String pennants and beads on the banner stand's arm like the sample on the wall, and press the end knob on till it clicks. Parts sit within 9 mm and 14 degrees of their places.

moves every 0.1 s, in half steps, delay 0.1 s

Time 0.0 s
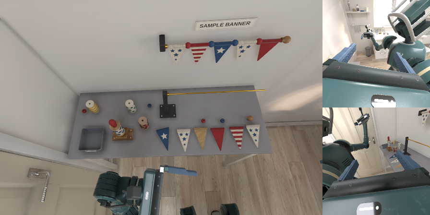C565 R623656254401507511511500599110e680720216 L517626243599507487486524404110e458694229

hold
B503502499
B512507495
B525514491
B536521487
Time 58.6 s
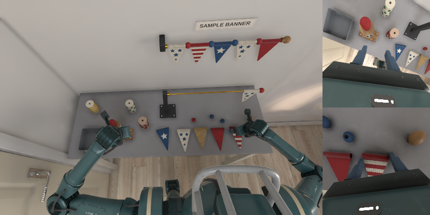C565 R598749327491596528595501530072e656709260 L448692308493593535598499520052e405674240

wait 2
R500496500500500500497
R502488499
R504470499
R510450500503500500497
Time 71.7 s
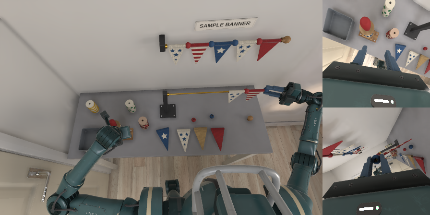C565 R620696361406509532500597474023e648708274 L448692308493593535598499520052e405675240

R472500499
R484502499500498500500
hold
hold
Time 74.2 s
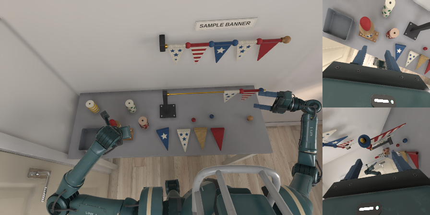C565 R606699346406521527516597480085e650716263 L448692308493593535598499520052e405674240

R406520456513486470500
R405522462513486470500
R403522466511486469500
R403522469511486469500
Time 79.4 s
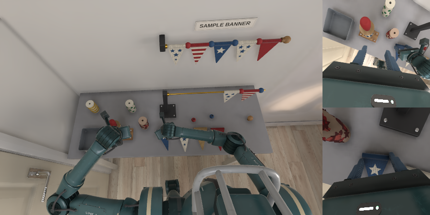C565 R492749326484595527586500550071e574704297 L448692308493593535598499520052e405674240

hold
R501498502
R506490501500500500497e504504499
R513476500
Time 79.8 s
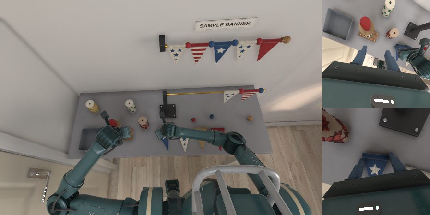C565 R492748326483595527586500550069e575704297 L448692308493593535598499520052e405674240

R523460500
R536448500500500500497
R551444501503502500500
R568444501504502499500
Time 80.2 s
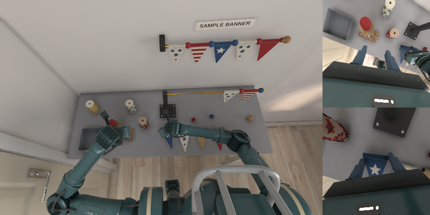C565 R498739326483595528586500550067e579703299 L448692308494593535598499520052e405674240

R584444501507500500497
R594450504510500500500
R599454505510502500500
R602458505510502500497
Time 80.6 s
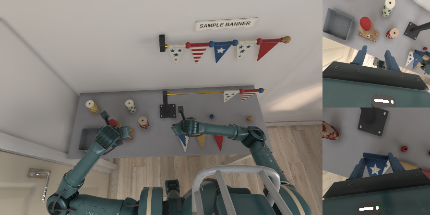C565 R520726327483592535587497549064e601700302 L448692308494593535598499520052e405674240

R602462505510502500500e591496488
R603466507510502500500
R604468508510502500497
R606470510512502499500
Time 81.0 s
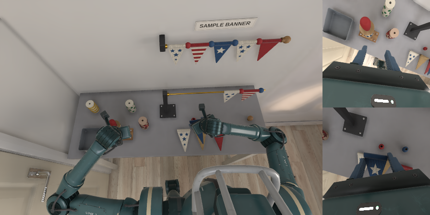C565 R540719328483589542588494548062e616699300 L448692308494593535598499520052e405675240

R604472508512502499500
R604472511510502500497
R605472513510502500500
R605474513510502500500
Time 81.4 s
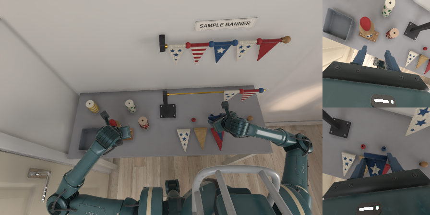C565 R563713331483585550588490546060e638695291 L448692308494593535598499520052e405675240

R605476515512502499500
R606476517513502500497
R606476517511502501500
R606476520511502501500
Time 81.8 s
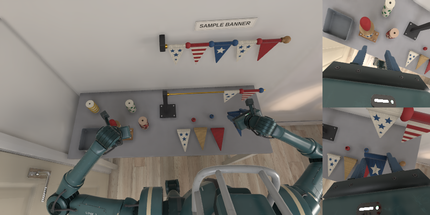C565 R589707335484580558589486544058e661688270 L448692308494593535598499520052e405675240

R605478523512502499500
R605480525512502499497
R604480531511502501500
R601480536511502501500
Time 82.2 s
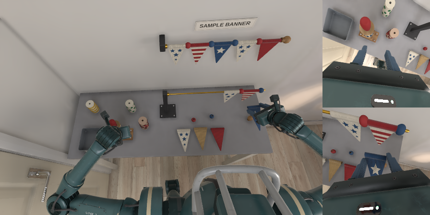C565 R609703340484575564589484542057e669682256 L448692308494593535598499520052e405675240

R594482544512502499500
R581484554512502499497
R563488560510502500500
R544492557508502501500
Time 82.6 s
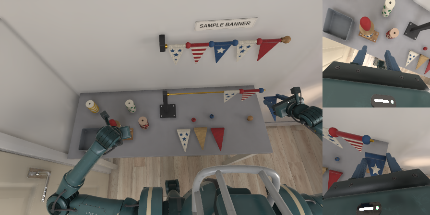C565 R628699351485569570590481539055e672677247 L448692308493593535598499520052e405675240

R524494547507502500500
R512496531
R504498515503500500497
hold
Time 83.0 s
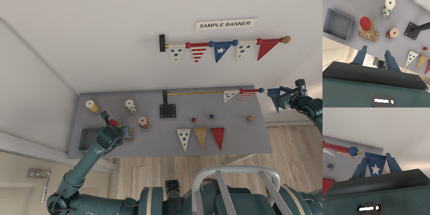C565 R633698360484566573590479538054e670681253 L448692308493593535598499520052e405675240

hold
R492500499
R483500498500502500500
R476500498500502500497
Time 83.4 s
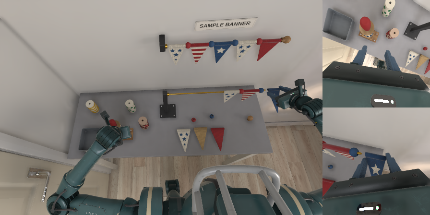C565 R632698360485566574590479537053e670681253 L448692308493593535598499520052e405675240

R472500499
R467502500
R463502501
R459500499
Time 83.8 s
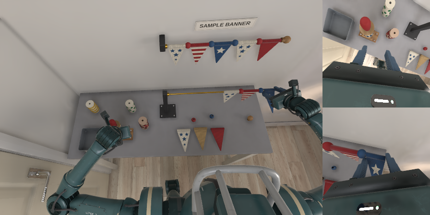C565 R625698360485566574591479537052e669683256 L448692308493593535598499520052e405675240

R459500499
R467498500500500500497
R478500501
R488500501
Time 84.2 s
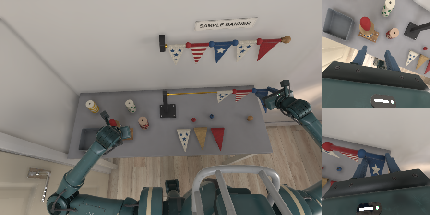C565 R618698360485566574591479536051e667685260 L448692308493593535598499520052e405675240

hold
hold
hold
hold
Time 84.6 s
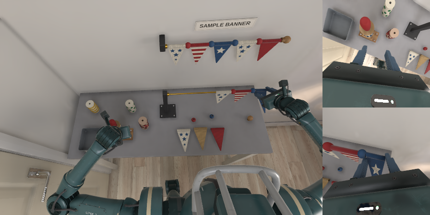C565 R616698360485566574591479537050e666685261 L448692308493593535598499520052e405675240

hold
R500500500500500500536
hold
hold
hold
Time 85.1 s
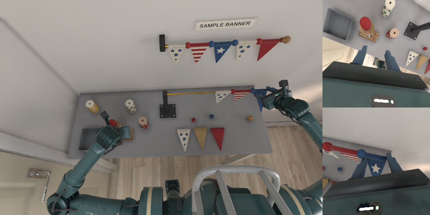C565 R617698360485566574591479537066e666685261 L448692308493593535598499520052e405675240

hold
hold
hold
hold
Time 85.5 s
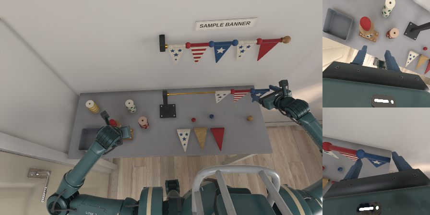C565 R617698360485566574591479537086e666685261 L448692308493593535598499520052e405675240

hold
hold
R499498496
R500496490
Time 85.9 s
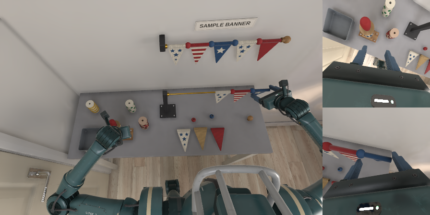C565 R616698360485566574591479537086e666685261 L448692308493593535598499520052e405675240

R496492475
R490486457
R475490441498500501500e516476468
R456502430496502501500
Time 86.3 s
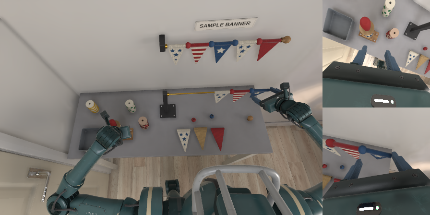C565 R616696354485566574591479537086e668683257 L448692308493593535598499520052e405675240

R439518431491504502500
R425536439488506504500
R418550452486508505500
R415560464485508507500
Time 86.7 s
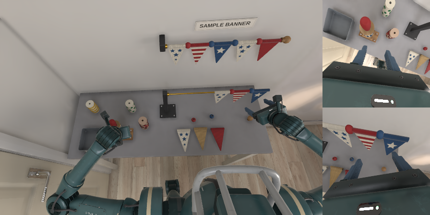C565 R601701338487570570592483534086e667685260 L448692308493593535598499520052e405674240

R416566476485508507500
R418570485485508507500
R422576494484508505500
R425578504484510505500e439550555
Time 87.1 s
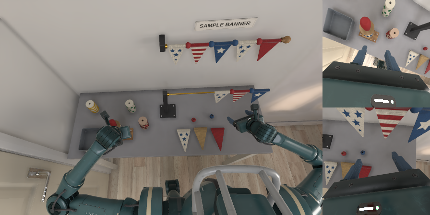C565 R585714333488576563595490530086e658694271 L448692308493593535598499520052e405674240

R432578517486508505500
R440578531486508505500
R454572535486508505500
R470558536489506506500
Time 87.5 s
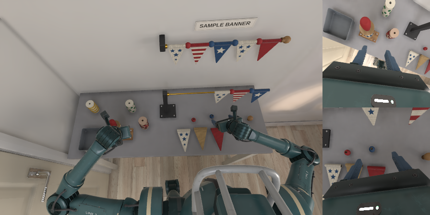C565 R569733337489584554597498523086e642707282 L448692308493593535598499520052e405674240

R485536527
R494516512498500501500
hold
hold
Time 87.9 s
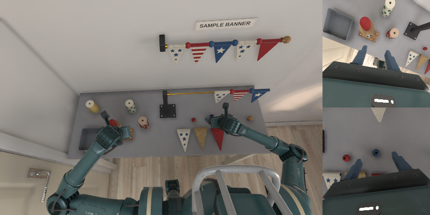C565 R566740342489586551598500521086e639709283 L448692308493593535598499520052e405674240

R500506507500500500460
R500518513500500500460
R496530518500500500460
R494536522500500500464
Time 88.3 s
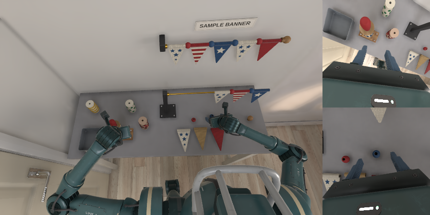C565 R566742343489586550598500521075e638709283 L448692308493593535598499520052e405674240

R495532519
R498522514
R500510507
hold
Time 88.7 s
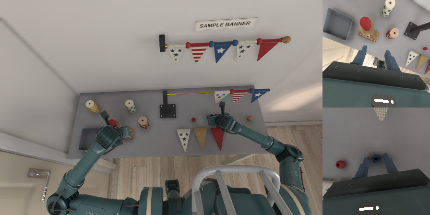C565 R565748347489586550598500521039e636711283 L448692308493593535598499520052e405674240

hold
R500500500500500500461
hold
hold
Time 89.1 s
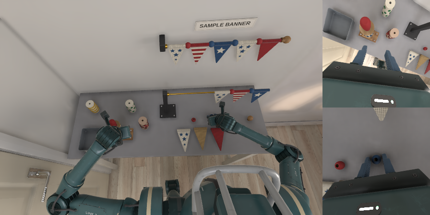C565 R564748347489586550598500521025e636712283 L448692308493593535598499520052e405674240

hold
hold
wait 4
R500498497
R502494496
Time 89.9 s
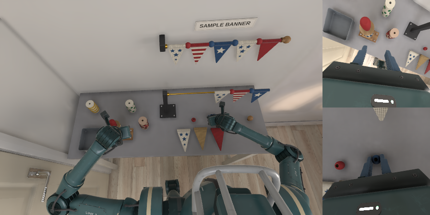C565 R564748347489586550598500521023e636711283 L448692308493593535598499520052e405674240

R506482491500502503500
R508470484499502506500
R517456477497502512500
R526446475493504520500
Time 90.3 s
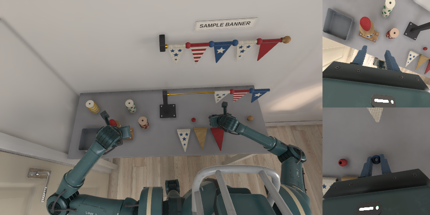C565 R567742344485585550598506520023e640710281 L448692308494593535598499520052e405674240

R538444474492506529500
R543448474491508534500
R549450478491508534500
R552450483491508534500
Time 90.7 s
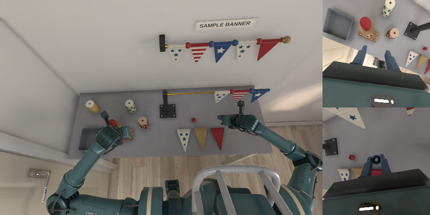C565 R575732339470584546595527514023e650706274 L448692308494593535598499520052e405674240

R557452486491508534500
R559456488492508536500
R560458489492508536500
R561460491490508536500
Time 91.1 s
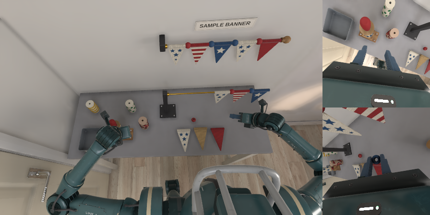C565 R587721336451576543585552506023e662698260 L448692308494593535598499520052e405674240

R564460494490508536500
R563460497491508534500
R564462499491508534500
R564464501491508534500
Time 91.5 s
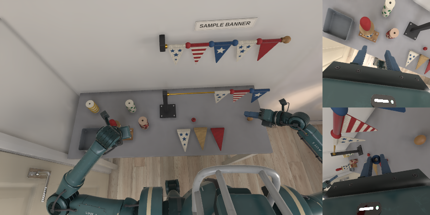C565 R601712335435564541569572497023e670688247 L448692308494593535598499520052e405674240

R565464506492510536500
R564464509491510537500
R565464513492508536500
R563464517492508536500
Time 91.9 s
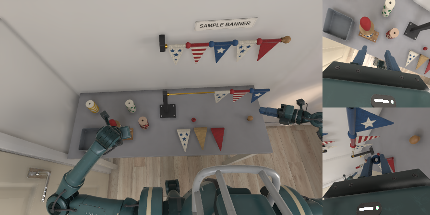C565 R616704337423547543546588487023e673680240 L448692308494593535598499520052e405674240

R559468525490508536500
R557470532491508534500
R546474543492508536500
R535478552491508534500
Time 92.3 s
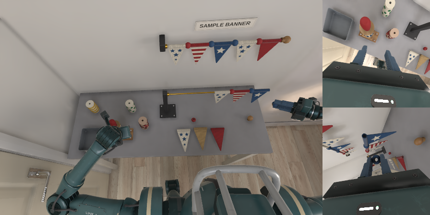C565 R629697343415528545520596479023e671686243 L448692308494593535598499520052e405674240

R519486551492508529500
R507492542496506521500
R503496523499504511500
R500498507
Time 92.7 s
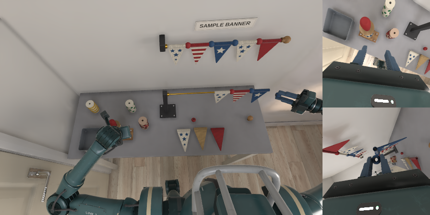C565 R632694353413513548500596474023e666695253 L448692308493593535598499520052e405674240

hold
hold
R497504515
R492508529500498500500
R484510535
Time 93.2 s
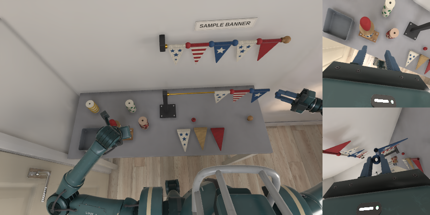C565 R632694355413513548500596474023e665696255 L448692308493593535598499520052e405674240

R479508531502498499500
R473506521
R470502510
R468500504
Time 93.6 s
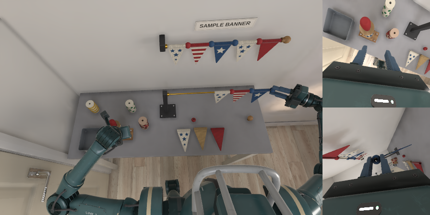C565 R627696361413513547501597474023e661698262 L448692308493593535598499520052e405674240

R467500500
R466500498
R464500500
R467500500
